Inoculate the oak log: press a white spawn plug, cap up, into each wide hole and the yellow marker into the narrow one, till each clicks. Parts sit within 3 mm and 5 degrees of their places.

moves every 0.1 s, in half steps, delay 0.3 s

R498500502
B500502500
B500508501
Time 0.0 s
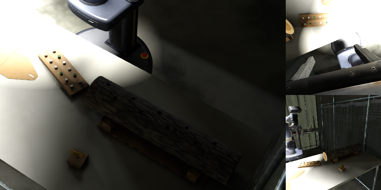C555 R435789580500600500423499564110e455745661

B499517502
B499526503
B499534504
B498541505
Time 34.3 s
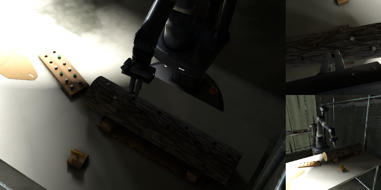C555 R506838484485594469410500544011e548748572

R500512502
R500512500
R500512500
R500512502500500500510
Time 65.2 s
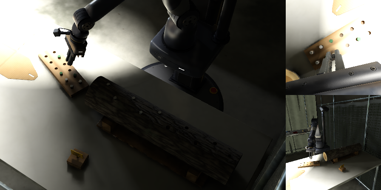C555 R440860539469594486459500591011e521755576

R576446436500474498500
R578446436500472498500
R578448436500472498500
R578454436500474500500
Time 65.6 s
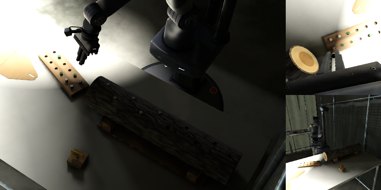C555 R454845526471594480442500582011e534749578

R581462431500474500500
R584474428500474498500
R585486430500474498500
R585498430500472498500
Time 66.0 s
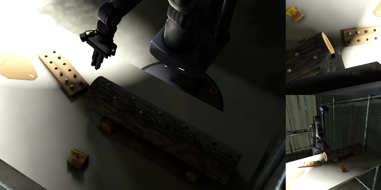C555 R471834511476594475427499568011e543747579

R584508428498472500500
R586512426498474500500
R586512428500474498500
R585514430500474498500
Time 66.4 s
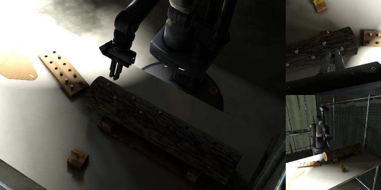C555 R490830495482594471414500552011e547747577

R585514430498474498500
R585512430498474498500
R584512428500474500500
R583512430500480500500
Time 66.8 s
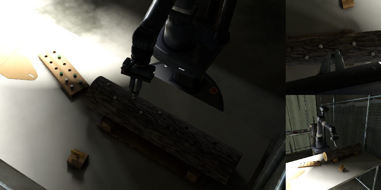C555 R509833478488594468406500534011e548749570

R578510436
R562508447498498498500
R543506464
R522502481
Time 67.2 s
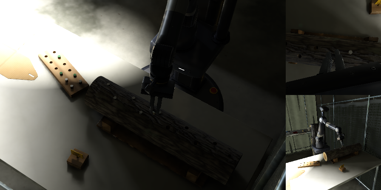C555 R527836462494594467401499516011e550752559

R507498494
hold
hold
hold
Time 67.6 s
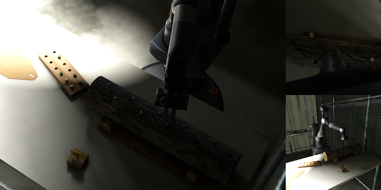C555 R538838453495594466401500515011e553755552

R500504502
R500510502
R500512502
R500512502
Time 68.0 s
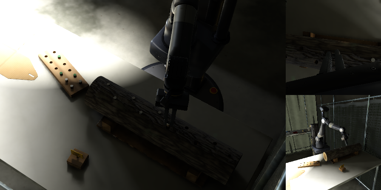C555 R538838452495594466401500515011e553755552

R498514502
R498514502
R498512502
R501510504500500500510
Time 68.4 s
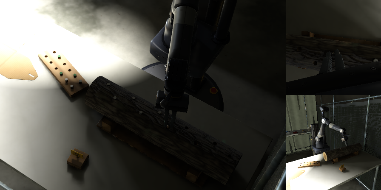C555 R538841452495594466401500515011e553755551

R500506502500500500507
hold
hold
hold
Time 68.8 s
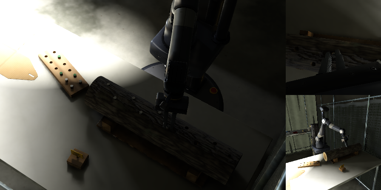C555 R538844452495594466401500515018e552756550

R498494498
R497488497500500500482
hold
hold
R500498502
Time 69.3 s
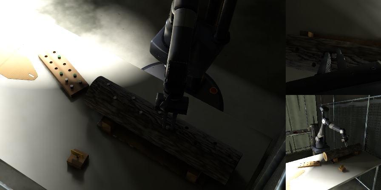C555 R538843452495594466401500515014e552756550

R500500502
R498506502
R498514502
R498518502
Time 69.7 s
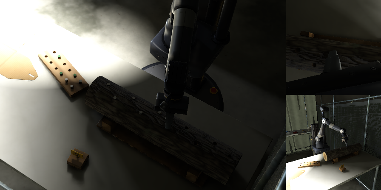C555 R538842451495594466401500515000e552756550

R500520502
R500526502
R500530502
hold
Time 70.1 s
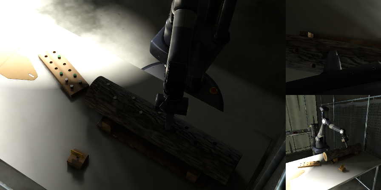C555 R538844451495594465401500515000e552756549

hold
hold
R498514502
R498498502504500499524
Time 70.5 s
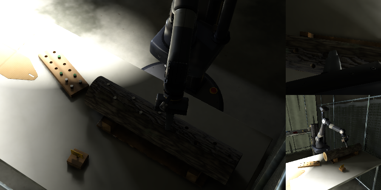C555 R538844451495593465401500515000e552756549

R492480508
R477464517
R450468536500502500500
R428484553500508500500
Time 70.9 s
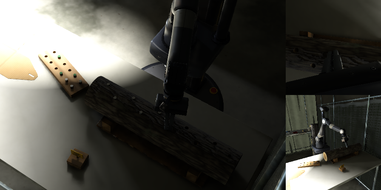C555 R538844452495594466401500515008e552756549

R411492563500516500500
R410496565500524500500
R406496566500528500500
R406496568500528500500
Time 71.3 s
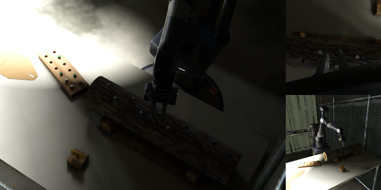C555 R526838460494594466402500519024e550753556

R408498567500528500500
R408498565500528502500
R408496563500528502500
R406496566500528500500
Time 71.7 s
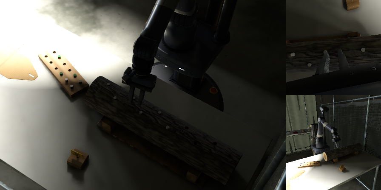C555 R505838475487594468408501539024e546750565

R406496568500526500500
R408498565502526502500
R406500566502528502500
R408502565500528502500
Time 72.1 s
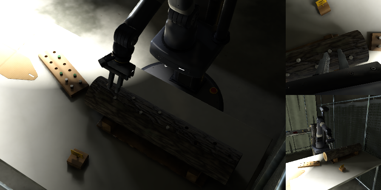C555 R485837490481594471418501558024e543749570

R408512565500528500500
R411524563500528500500
R415540560500528502500
R422554556500526502500
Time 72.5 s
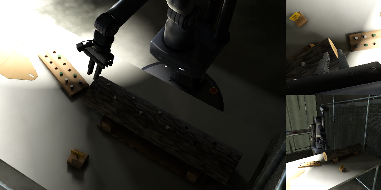C555 R464838505475594476432500573024e537750573

R429568550500520500500
R436576545500514500500
R445582539
R459580529500502502500
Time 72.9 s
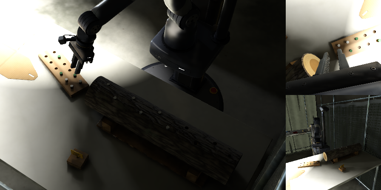C555 R446848518471594482448501585024e528753572

R477564517
R492544508
R499520504
hold
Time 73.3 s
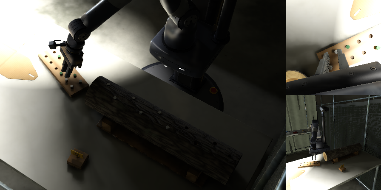C555 R436866526470594483452500588024e515760569

hold
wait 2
R502498500
R504498499
hold
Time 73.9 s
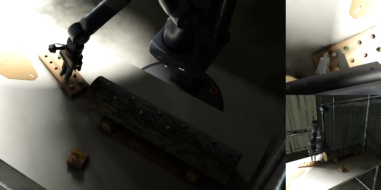C555 R435870527470594483452500588024e512762568

hold
hold
R500504500
R500510500
R500518500
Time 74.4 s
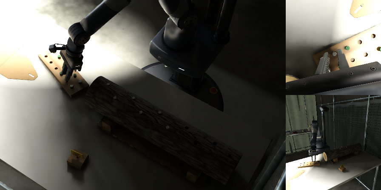C555 R436870526470594483452500588024e512762568

R502520502
R502518502
R500514500
hold
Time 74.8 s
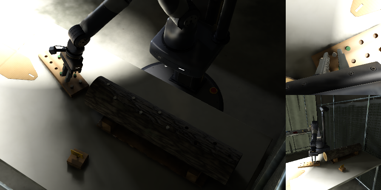C555 R436873526470594483452500588024e511763568

hold
R502498502500500500476
hold
hold
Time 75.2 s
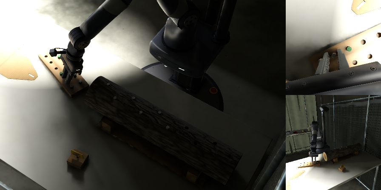C555 R436875526470594483452500588024e509764567

hold
R500496502
R500484502
R502466500
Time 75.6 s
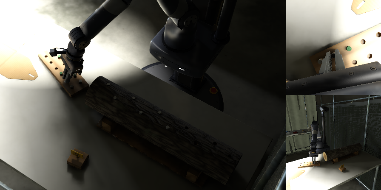C555 R436875526470594484452500588011e510764567

R511440495
R524418489500498500500
R542410476500490500500
R556414467500482500500
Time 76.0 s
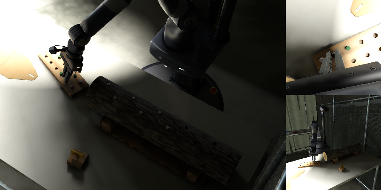C555 R436870526470594484452500588011e511763568

R566418463500478500500
R569420460500474500500
R571424460500474498500
R575428459500474498500
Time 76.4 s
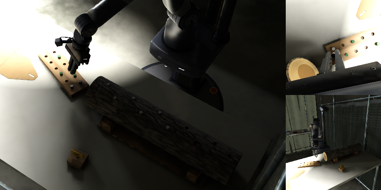C555 R446851520471594481444500583011e523755571

R580440456500474500500
R583456451500476500500
R591472447500474500500
R593488447500474498500
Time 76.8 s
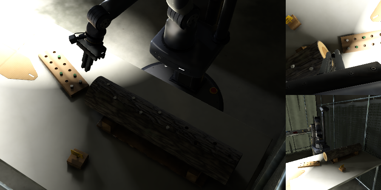C555 R461835510476594476429500571011e536750575

R595500446500474498500
R595508446500474498500
R594510444500474498500
R592510445498476500500
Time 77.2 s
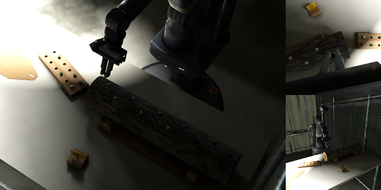C555 R481830498481594472417500555011e544748576

R595510446498476500500
R597510446500474498500
R596508444500474498500
R593508447500474500500
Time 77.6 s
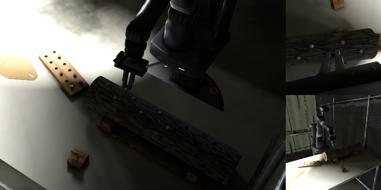C555 R502832485486594469408499538011e548747574

R593508447500474500500
R594508444500474498500
R595510446498476498500
R593508449498480498500
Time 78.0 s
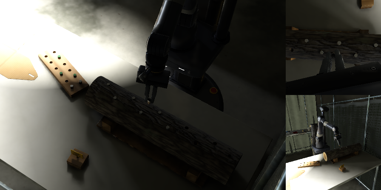C555 R523834472493594467402499519011e551749569

R589506450500488498500
R578506454
R560506466
R536502480
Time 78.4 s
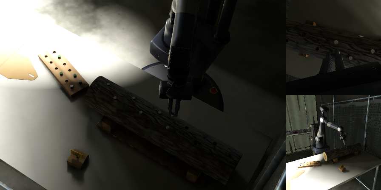C555 R544836459499594466400500503011e554751560

R515498493
hold
R498500502
hold
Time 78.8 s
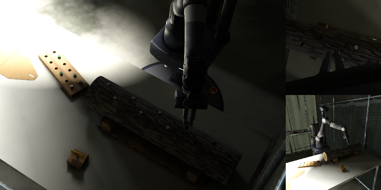C555 R556838452499594466400500502011e558754553

hold
hold
hold
R497498505
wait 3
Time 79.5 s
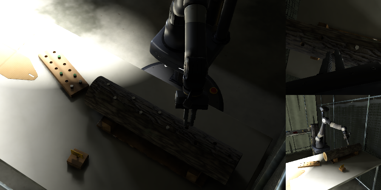C555 R556838452499594466400500502011e558754553

R498504502
R498512502
R498516502
R498518502
R498518502
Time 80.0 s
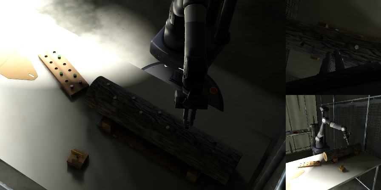C555 R555838453499594466400500502011e558754553

R498518502500500500510
R498510502500500500507
hold
hold
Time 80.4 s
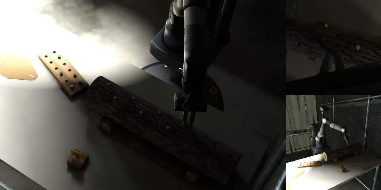C555 R555842453499594466400500502011e558755552

hold
R500492498
R499488494498500500482
R499490496
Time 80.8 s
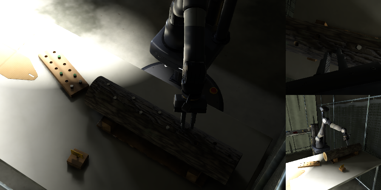C555 R555844453499594466400500502020e558755551

R500496500500500500500
hold
R498500502
R498510502
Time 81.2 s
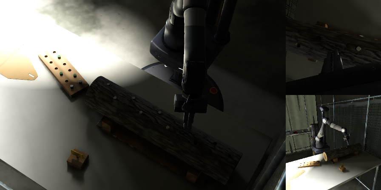C555 R555842452499594465400500502000e558755551

R498522502
R498524502
R498528502
R498528502
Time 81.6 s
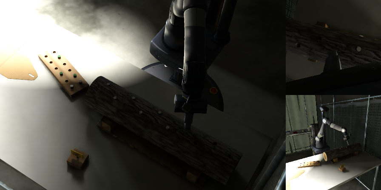C555 R555843452499594466400500502000e558756551

hold
hold
R498512502
R498496502504500499524
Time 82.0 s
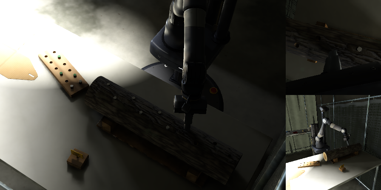C555 R555844452499593464400500502000e558755550

R490478508
R476464513500502500500
R449468530500510500500
R422484544500522500500
